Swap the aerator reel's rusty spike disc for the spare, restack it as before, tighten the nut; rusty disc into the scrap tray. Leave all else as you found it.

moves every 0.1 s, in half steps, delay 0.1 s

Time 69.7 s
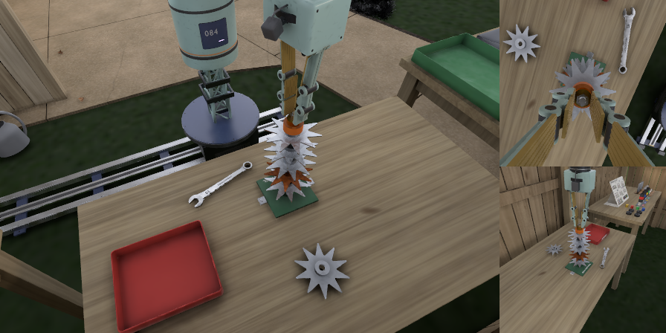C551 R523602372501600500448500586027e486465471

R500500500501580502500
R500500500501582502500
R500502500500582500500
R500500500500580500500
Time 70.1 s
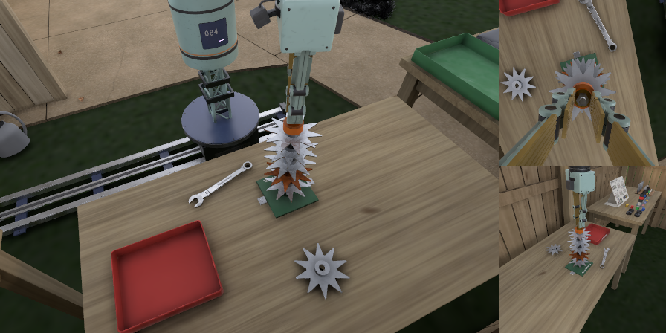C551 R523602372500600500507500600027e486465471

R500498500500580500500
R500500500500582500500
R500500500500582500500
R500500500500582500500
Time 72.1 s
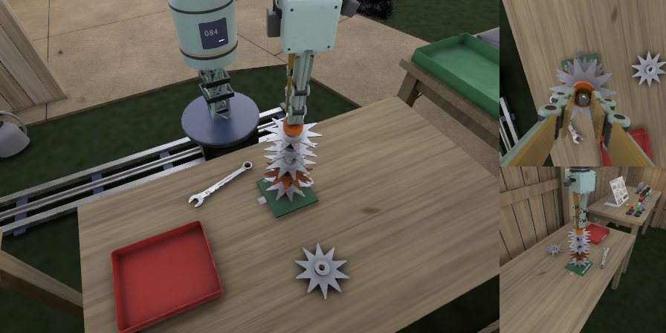C551 R523602372500600500491500400027e486465471

R500500500500548500500
R500500500500522500500
hold
hold
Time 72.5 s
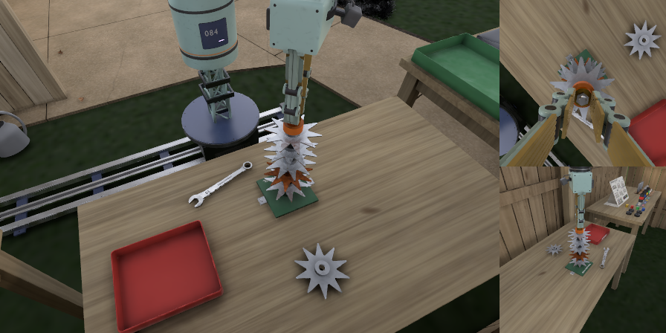C551 R523602372500600500462500407027e486465471

R500500500500498500486
hold
R500500500500500500500
hold
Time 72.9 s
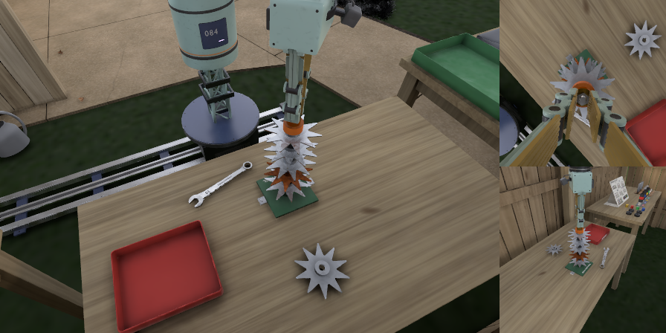C551 R523602372500600500463500407019e486465471

R502500499500494500500
R502500499500466500500
R502500499500436500500
R500500500500420500500
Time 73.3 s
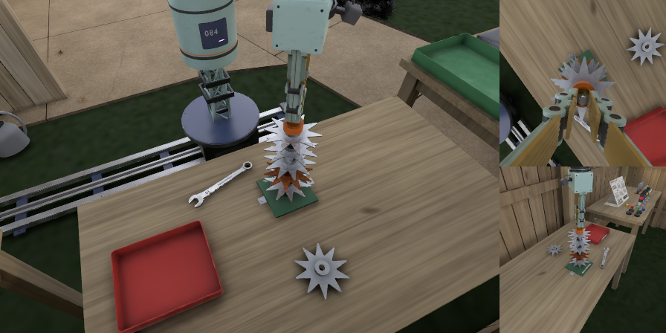C551 R523602372500600500486500401019e486466471

R500500500500416500500
R500500500500418500500
R500500500500420500500
R500500500500418500500
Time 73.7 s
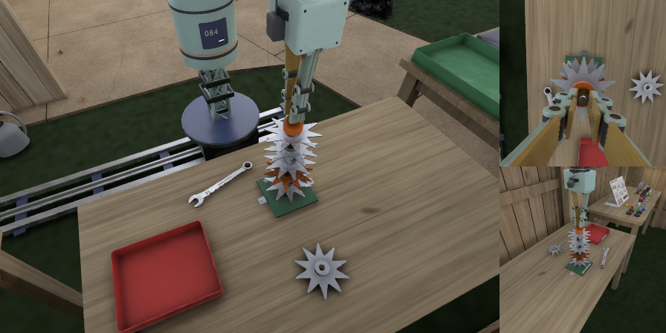C551 R523602372500600500547500412019e486465471

R501500502500418500500
R501500502500418500500
R501500502500418500500
R498500501500418500500
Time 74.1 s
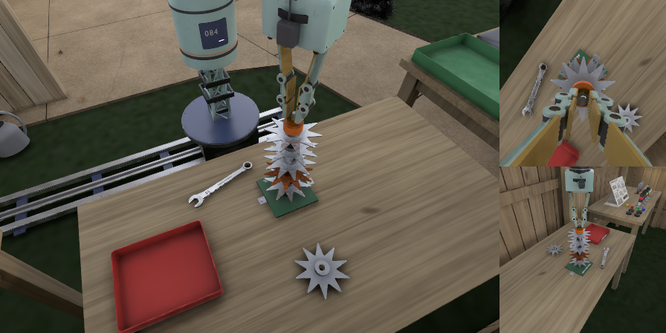C551 R523602372500600499586500449019e486465472

R498500501500420500500
R500500503500420500500
R500500503500418500500
R500500503501418502500
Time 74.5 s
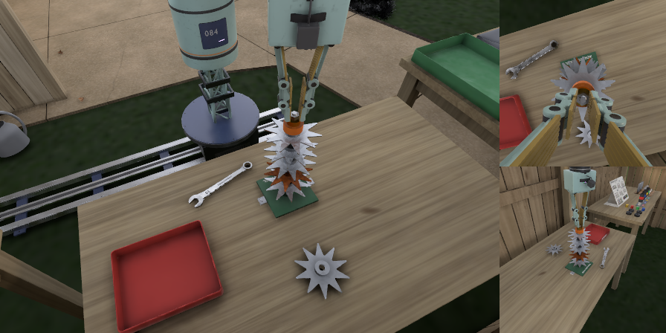C551 R523602372500600499600500508019e486465472

R498500501501418502500
R498500501501420502500
R498500501500418500500
R498500501500418500500
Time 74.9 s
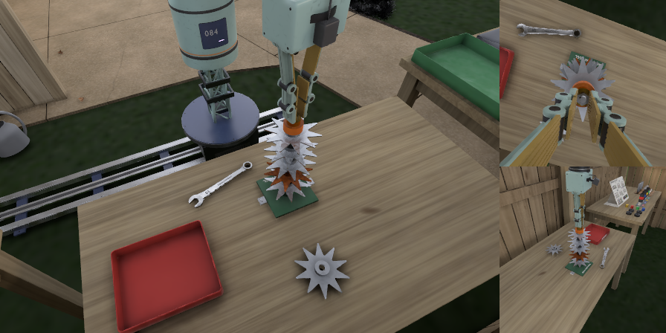C551 R523602372500600500577500564019e486465472

R498500501500420500500
R498500501501420502500
R497500500501418502500
R497500500500418500500
